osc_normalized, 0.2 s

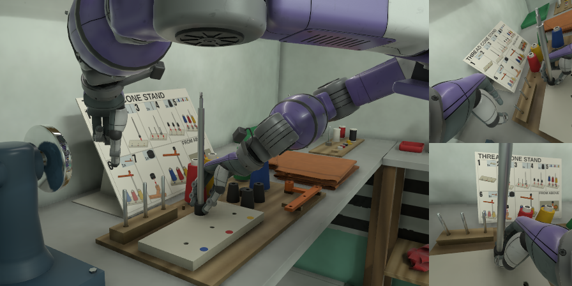R 511 97 51, 20 46 -87, 92 -40 0, 19, tips 11 30 124, 24 63 125, 6 65 125, -10 42 57. L 576 273 183, 0 0 -100, -77 64 0, 10, tips 15 -29 124, 15 -64 125, 6 -43 75, -10 -40 66. Base. Camera 41 734 360, 55 -81 -21, -82 -57 1

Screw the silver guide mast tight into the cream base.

[-0.001, 0.002, 0.003, 0.001, -0.012, -0.256, 0.94, 0.011, 0.028, -0.017, -0.002, -0.021, -0.007, 0.000, -0.011, -0.005, 0.000, 0.000, 0.000, 0.000, 0.000, 0.000, 0.000, 0.000, 0.000, 0.79, 0.000, 0.000, 0.000, 0.000, 0.000, 0.000, 0.000, 0.000, 0.000, 0.000, 0.000, 0.000, 0.000, 0.000, 0.000]
